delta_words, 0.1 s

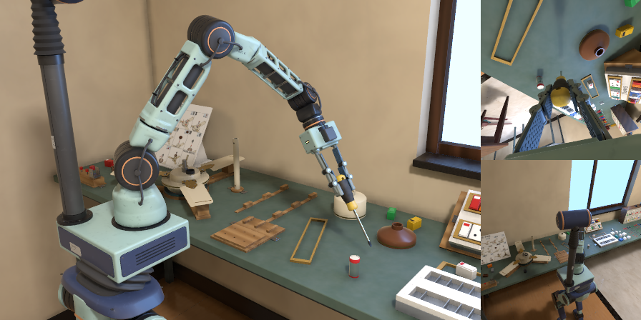R 273 497 1240, 37 84 -39, 84 -12 54, 31. Base. Camera 689, -1 31 95, 100 3 0

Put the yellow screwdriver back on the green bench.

R right 45 down 15 near 33 tipnear 6 ccw 7 tipright 1 close 3
